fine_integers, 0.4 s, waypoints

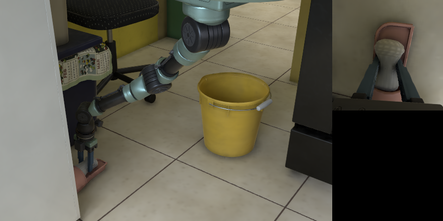R 526 113 40, 13 3 -99, -97 -22 -13, 34. Camera -618 781 997, 63 -60 -49, -69 -72 -1
52638,11257,3972,-23720,18967,-1318,3373

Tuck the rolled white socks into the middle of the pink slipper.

51770,12828,3284,-23754,18957,-1113,2883
